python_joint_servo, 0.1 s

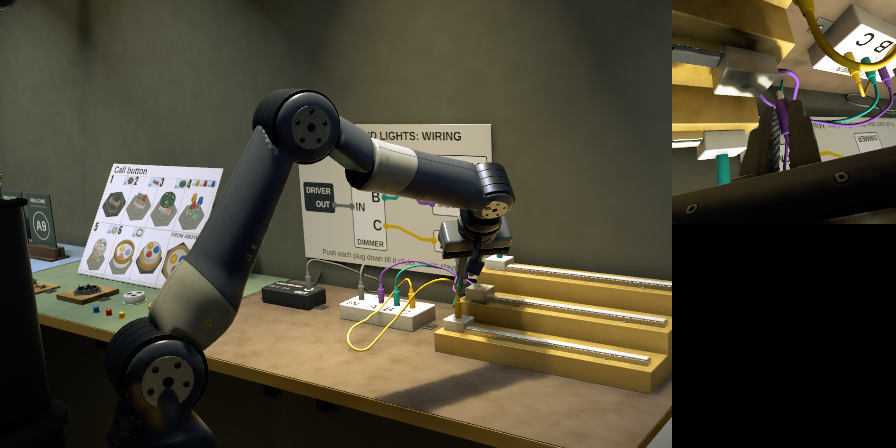R joints 24 42 65 46 63 -87, 657 -108 121, 48 49 -73, -71 70 0, 10. Torso joints 388. Base. Camera -545 -829 497, 75 63 -20, 63 -77 -7
arm.servo_j([0.418, 0.737, 1.136, 0.801, 1.105, -1.522])
arm.gripper.move(0.010)
torso.move(0.388)
base.move(0.000, 0.000, 0.000)

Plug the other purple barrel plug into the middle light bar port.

arm.servo_j([0.432, 0.743, 1.115, 0.796, 1.125, -1.520])
arm.gripper.move(0.000)
